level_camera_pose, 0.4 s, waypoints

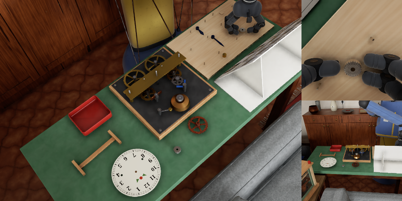R 296 1095 1024, 0 100 0, -99 0 12, 33, tips 0 -29 159, 15 27 160, -15 27 160. Camera 1929, -8 84 53, 100 10 0
R574774506500600500401500512033t500500500i500500500m500500500

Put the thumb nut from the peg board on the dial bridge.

R574774506500600500401500512019t500506500i500491500m500491500
